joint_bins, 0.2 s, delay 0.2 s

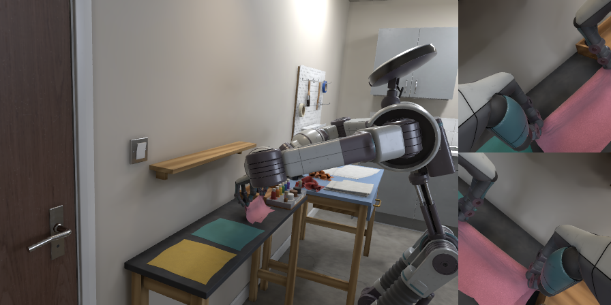R joints 102 53 -101 117 40 -59 71, 677 -151 886, -1 1 -100, 99 17 -1, 0, tips 20 49 154, 31 58 153, 6 64 155. L joints 96 42 -94 114 37 -68 74, 682 51 885, -1 0 -100, -98 18 1, 0, tips 20 -46 151, 30 -56 153, 5 -56 152. Torso joints 486. Base. Camera 51 1520 1437, 44 -88 -19, -89 -46 6

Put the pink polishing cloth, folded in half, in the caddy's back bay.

125 125 128 120 128 132 126 0 128 128 128 128 128 128 128 128 128 126 125 128 121 127 132 126 0 128 128 128 128 128 128 128 128 128 128 128 128 128
